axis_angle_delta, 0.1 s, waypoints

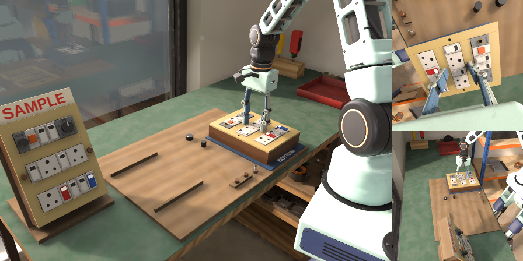R 393 -274 89, 0 0 -100, 98 -19 0, 59. Base. Camera -5 668 611, 48 -73 -49, -83 -56 2

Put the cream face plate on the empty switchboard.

position: 0.0 0.0 0.4; rotation: 0.92 -0.05 -0.38 0.2; gripper: 6.3
base: 0.0 0.0 0.0
